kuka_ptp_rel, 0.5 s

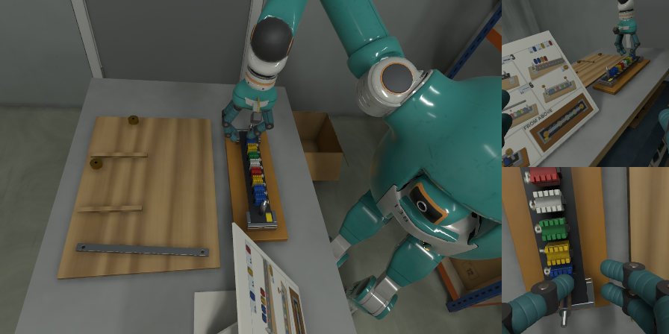R joints 88 134 -62 138 -70 74 -108, 306 -413 926, 6 -5 -100, 74 -66 8, 23, tips 0 -19 143, 12 21 147, -12 21 147. L joints 47 50 22 123 -63 77 -132, 418 161 1069, 15 -97 -20, -96 -9 -28, 126, tips 0 75 145, 12 -74 147, -12 -74 147. Torso joints 380. Base. Camera 709 -100 1439, -52 -35 -78, -70 70 15

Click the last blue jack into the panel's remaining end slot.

R: PTP_REL {A1 1.32, A2 0.78, A3 3.00, A4 -1.07, A5 3.16, A6 3.41, A7 -0.98}
R: GRIP(31.8)
R: SET_thumb({thumb_x 0.0, thumb_y -2.8, thumb_z 0.9})
L: PTP_REL {A1 -0.37, A2 -0.02, A3 0.49, A4 0.17, A5 0.28, A6 0.13, A7 -0.09}
